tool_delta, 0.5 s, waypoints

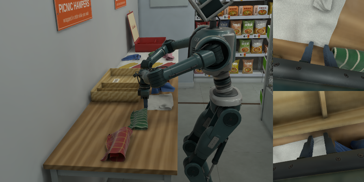R 47 691 1859, 0 100 -1, 11 1 99, 28. L 29 692 1646, 1 100 1, -10 1 -99, 28. Base. Camera 706, -1 34 94, 100 4 0

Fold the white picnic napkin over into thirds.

R500495505 L501496504 B500500500
